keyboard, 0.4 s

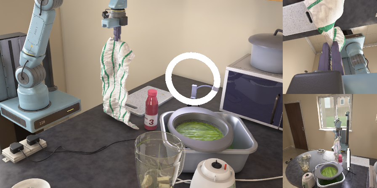R -94 291 1235, -1 100 0, -60 0 -80, 3. Camera 716, 1 41 91, 100 -3 0

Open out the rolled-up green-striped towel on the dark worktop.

> d18 r28 w25 x3
